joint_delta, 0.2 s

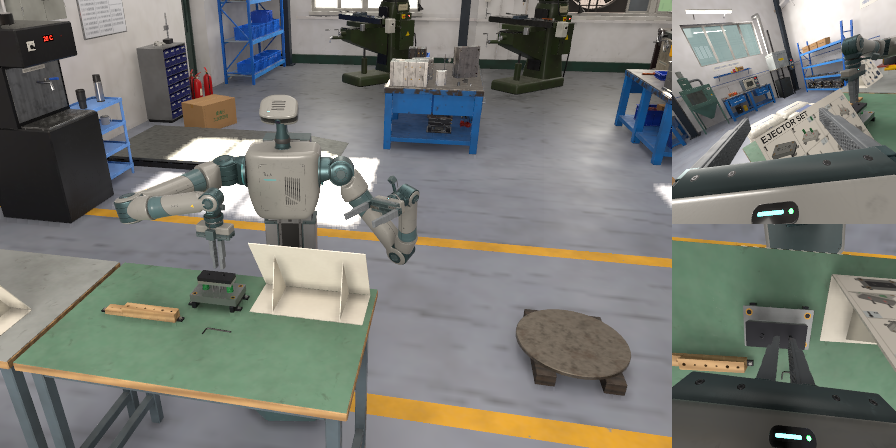R joints 83 45 -74 128 93 -101 -83, 474 -199 1012, 1 0 -100, 25 97 0, 17. L joints 6 34 46 142 -80 77 -18, 442 318 1184, 71 -70 -7, -71 -70 -13, 128. Torso joints 715. Base. Camera 2160 282 2002, -90 -3 -44, -3 100 -1

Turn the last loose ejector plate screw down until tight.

R498493498495498502178500 L498497500500500501496500 T502 B500500500
